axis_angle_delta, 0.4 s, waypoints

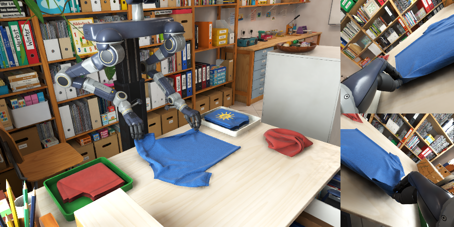R 212 -167 82, 22 -2 -98, 97 -7 22, 0, tips 15 39 126, 22 52 126, 4 49 127, -13 47 121, -28 49 109. L 289 173 35, 43 -1 -90, -90 1 -43, 0, tips 16 -39 125, 22 -53 126, 5 -51 126, -12 -47 122, -28 -49 109. Base. Camera 1251 -853 717, -70 61 -38, 67 74 -5

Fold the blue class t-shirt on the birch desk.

right position: -1.9 -0.1 -1.4; rotation: 0.00 0.28 -0.96 3.2; thumb: 0.4 3.7 -1.9; index: -0.3 -2.0 -0.9; middle: 0.1 -1.2 -0.7; ring: 0.0 0.0 0.0; little: 0.0 0.0 0.0
left position: -0.5 0.0 -0.4; rotation: 0.09 0.94 0.33 0.1; thumb: 0.4 -3.5 -1.8; index: -0.3 2.1 -1.0; middle: 0.0 1.0 -0.6; ring: 0.0 0.0 0.0; little: 0.0 -0.1 0.0
base: 0.0 0.0 0.0
